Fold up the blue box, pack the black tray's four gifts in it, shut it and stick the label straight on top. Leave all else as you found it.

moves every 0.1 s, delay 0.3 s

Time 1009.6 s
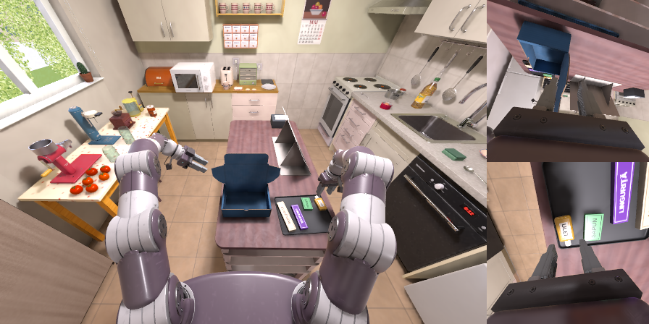C544 R604669369500600500401500489044e578574316 L459641388573568506492500600040e434577323

R468494499500508500500
R470495499500507500500
R477497499500505501500
R487502499500503501500
R496506499
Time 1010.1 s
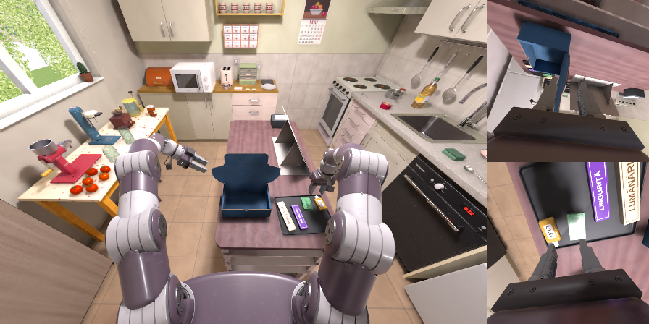C544 R592667369501600500400501499044e572570315 L459641388573568506492500600040e434577323

hold
R501501499
hold
hold
R508498499500498500500
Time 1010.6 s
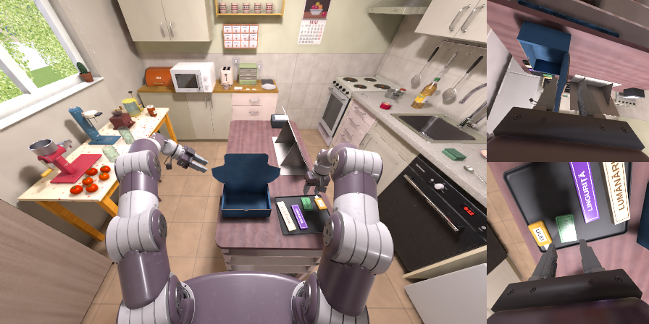C544 R588669369500600500400500503044e569570316 L459641388573568506492500600040e434577323

R517497499500496500500
R526496499500494500500
R531496499500493500500
R530496498500493500500
R523497498500494500500
R512502499
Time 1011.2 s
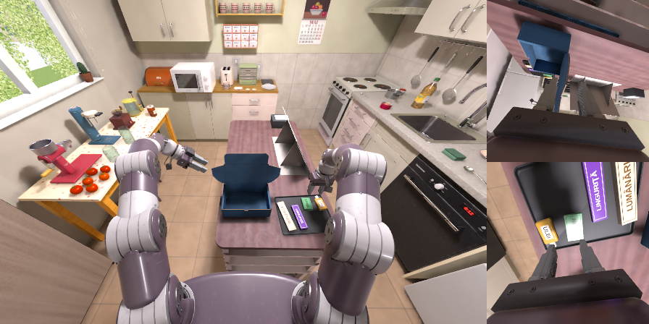C544 R594668369500600500400500497044e573571316 L459641388573568506492500600040e434577323

R504505499
R500504499501500499500
hold
hold
hold
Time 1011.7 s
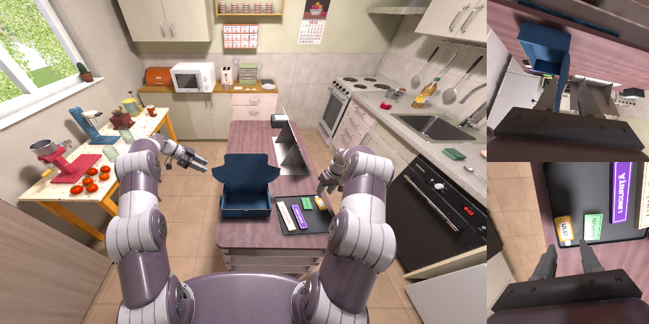C544 R604669369499600499401499489044e578574316 L459641388573568506492500600040e434577323

R492498499500502500500
R482497499500504500500
R473496500500506500500
R468495500500507500500
R470495500500507500500
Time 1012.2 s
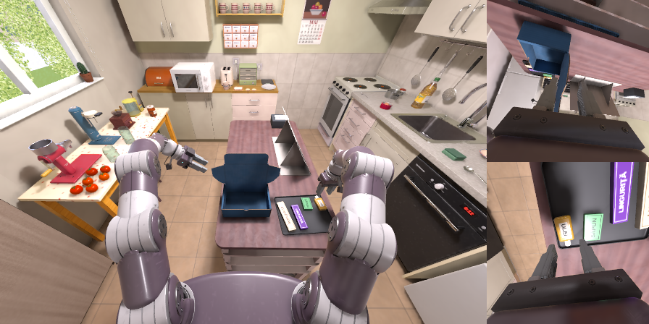C544 R603669369500600500400500490044e577573316 L459641388573568506492500600040e434577323

R477497499500506500500
R488501499
R496506499
R500505499500500501500
hold
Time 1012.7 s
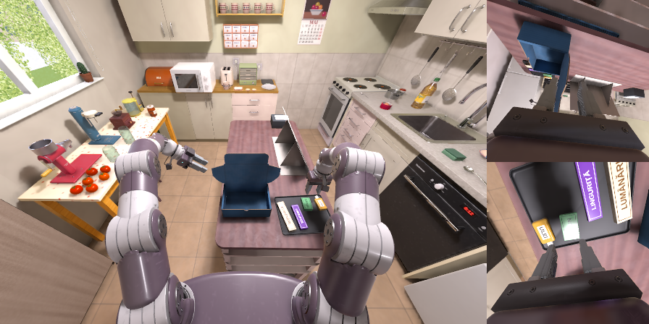C544 R589667369501600500400501502044e569569315 L459641388573568506492500600040e435577323

hold
hold
R500507496500500500503
R500517492500499500509
R500527488
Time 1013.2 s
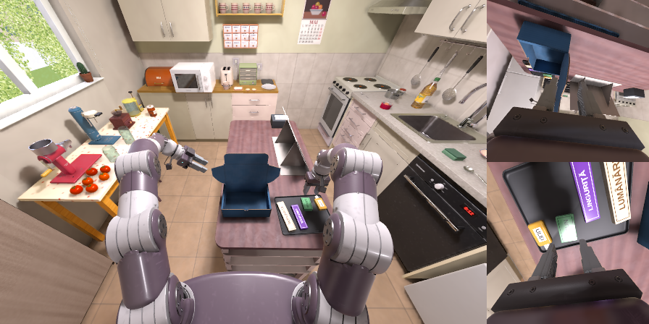C544 R588669369500600500400500503044e569570316 L459641388573568506492500600040e434577323

R500531487
R500526490
R500518495
R500514499
R500513499
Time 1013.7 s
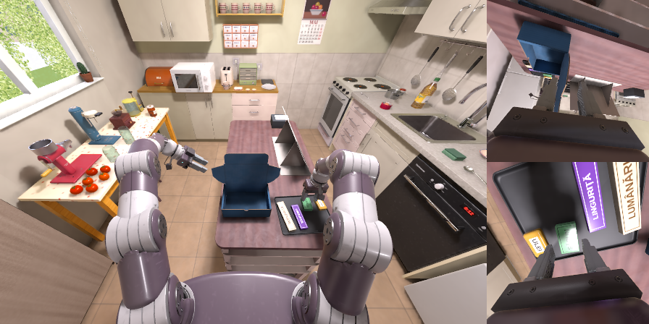C544 R588680365500600500400500502053e570574317 L459641388573568506492500600040e434577323

R499511499
R500508499
R500504499
hold
hold
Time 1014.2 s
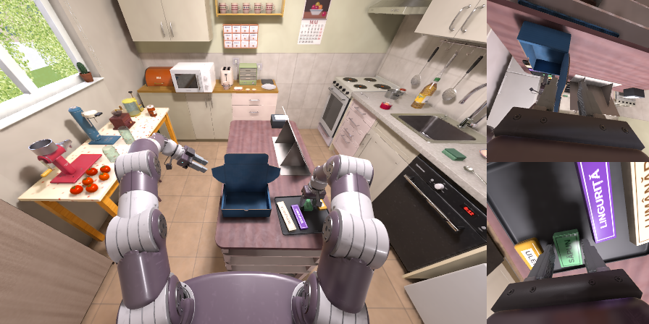C544 R588688364500600500400500502053e571579320 L459641388573568506492500600040e434577323

R500499499500500500497
hold
R500499499500500500497
hold
R500499499500500500497
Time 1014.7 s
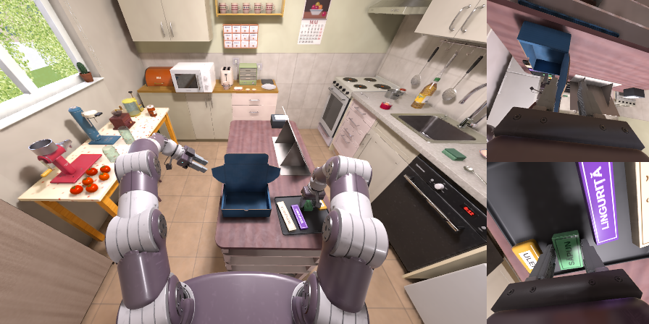C544 R588690364500600500400500502050e572580320 L459641388573568506492500600040e434577323

hold
R500499499500500500497
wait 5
R500487499
R500473499
R499460499
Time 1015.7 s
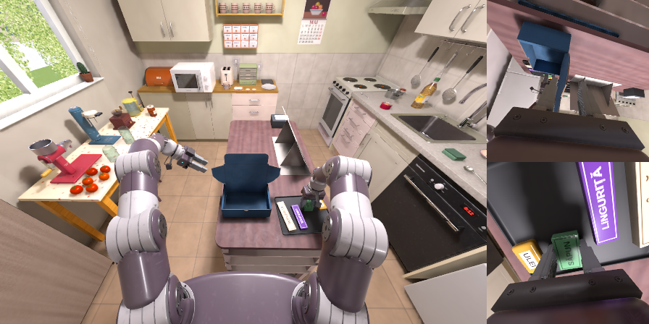C544 R588690364500600499400500502044e572580320 L459641388573568506492500600040e434577323

R497453498
R486459499
R473471499500499500500
R459483498
R451491498
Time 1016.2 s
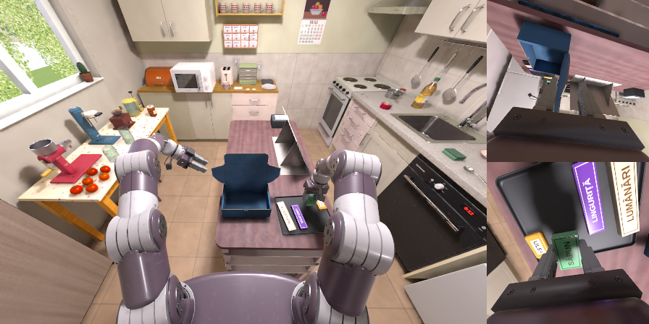C544 R587675364500600500400500502044e569570315 L459641388573568506492500600040e434577323

R447495498501500501500
R447495498
R447495498
R447495499
R448497502
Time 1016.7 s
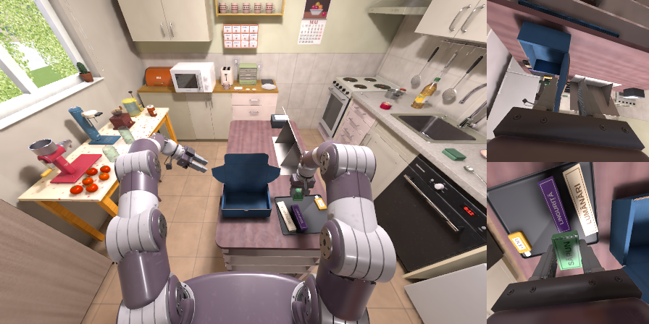C544 R566666364500600501400500501044e558563311 L459641388573568506492500600040e434577323

R448499505501500502500
R448501507
R448502509
R448503511501499501500
R448503512502499501500
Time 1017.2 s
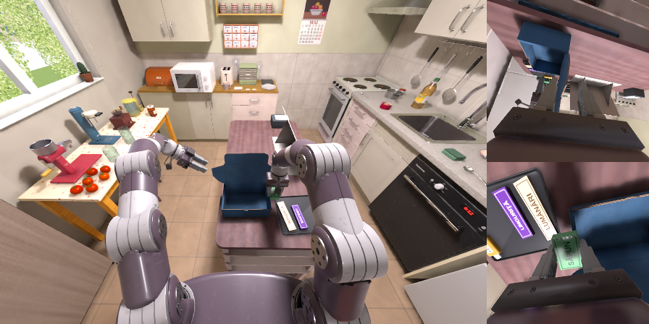C544 R538664366500600502400500501044e544562311 L459641388573568506492500600040e435577323

R448503511
R450502511502500502500
R457502510
R467502507
R482501504
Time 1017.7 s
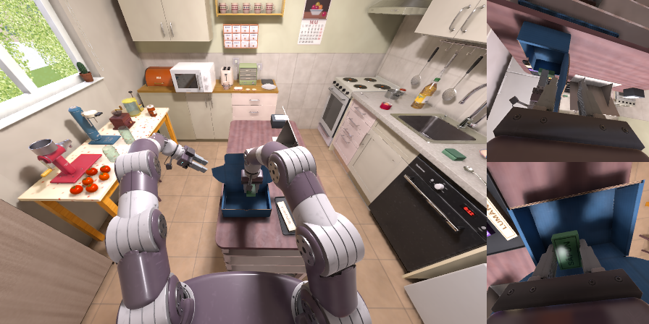C544 R511666372499600503400499500044e529569315 L459641388573568506492500600040e435577323

R494500501
hold
hold
hold
hold
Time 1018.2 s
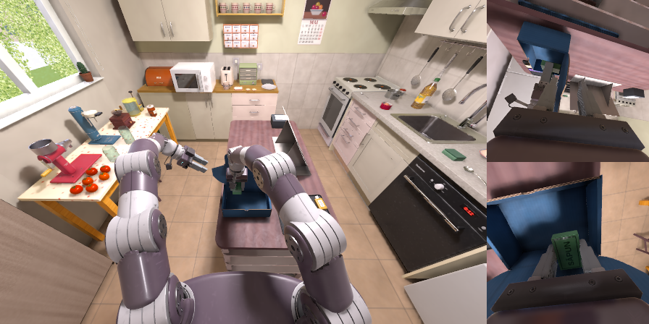C544 R496667376498600504400498500044e522575317 L459641388573568506492500600040e435577323

R502499499
hold
hold
hold
R502508500498500499500
R503518500497501498500
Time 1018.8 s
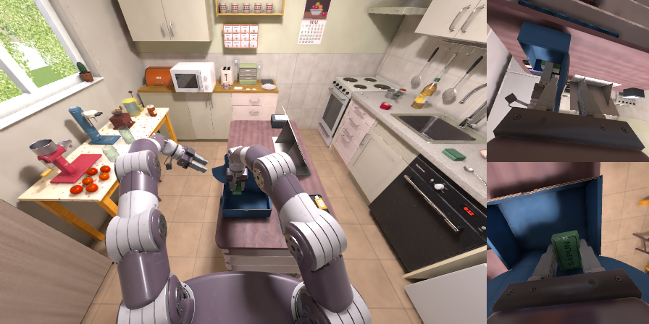C544 R496667376498600504400498500044e522575317 L459641388573568506492500600040e435577323

R503533500497501499500
R502542499498500500500
R501538499499500500500
R501527499
R501517498
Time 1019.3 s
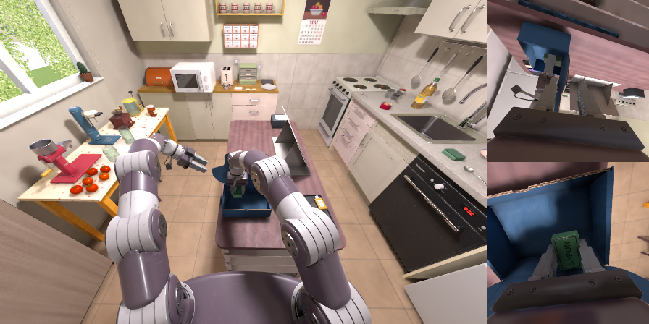C544 R497677376500600500400500501044e521581321 L459641388573568506492500600040e435577323

R501511498501500500507
R501505499
hold
hold
hold
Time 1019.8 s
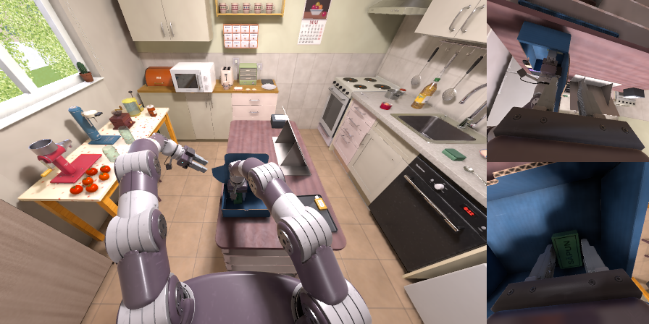C544 R497689376500600500400500501051e520590324 L459641388573568506492500600040e435577323

R501497499
R501494499
R501488499
R501482499
R501472499
R501463498
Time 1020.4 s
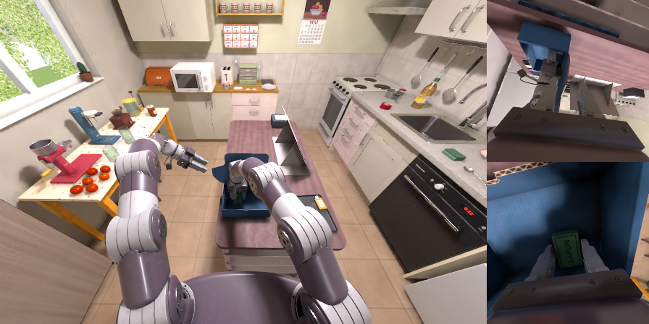C544 R497688376500600500400500501051e520590324 L459641388573568506492500600040e435577323

R501458499501500501500
R505460498501500501497
R523473493501499500500
R542488489
R552495487499499500500
